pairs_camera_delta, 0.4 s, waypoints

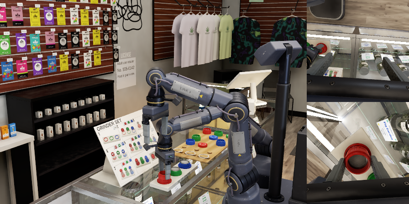R 51 332 1598, 0 97 23, -41 -21 89, 55. L 10 127 1304, 1 97 23, -55 19 -81, 110. Base. Camera 748, 0 -97 -23

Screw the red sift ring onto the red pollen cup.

R: position x=+1 y=+3 z=+0 rotation rx=+0.1 ry=+2.9 rz=+0.5 grip=-10 | L: position x=+0 y=+0 z=+0 | base forward=+0 left=+0 turn_left=+0.0
